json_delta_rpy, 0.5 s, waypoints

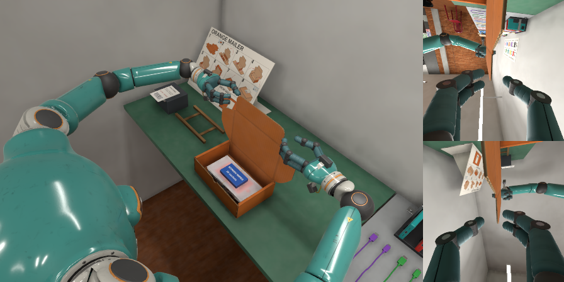R 623 -117 267, 14 99 0, -99 14 3, 32, tips 0 -25 146, 12 24 147, -12 24 147. L 622 155 271, 13 -99 0, 99 13 -1, 31, tips 0 25 146, 12 -24 147, -12 -23 147. Base. Camera 84 -443 840, 43 57 -70, 81 -59 2

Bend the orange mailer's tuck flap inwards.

{"right": {"position": {"x": -0.4, "y": 37.4, "z": -0.2}, "rotation": {"roll": 0.0, "pitch": 0.0, "yaw": -0.1}, "grip": 0.15, "thumb": {"thumb_x": 0.0, "thumb_y": 5.4, "thumb_z": 0.0}, "index": {"index_x": 0.0, "index_y": -6.1, "index_z": 0.0}, "middle": {"middle_x": 0.0, "middle_y": -6.1, "middle_z": 0.0}}, "left": {"position": {"x": -0.9, "y": -37.1, "z": -1.0}, "grip": 0.16, "thumb": {"thumb_x": 0.0, "thumb_y": -5.4, "thumb_z": 0.0}, "index": {"index_x": 0.0, "index_y": 5.2, "index_z": 0.0}, "middle": {"middle_x": 0.0, "middle_y": 5.1, "middle_z": 0.0}}, "base": {"forward": -0.2, "left": 0.0, "turn_left": 0.0}}
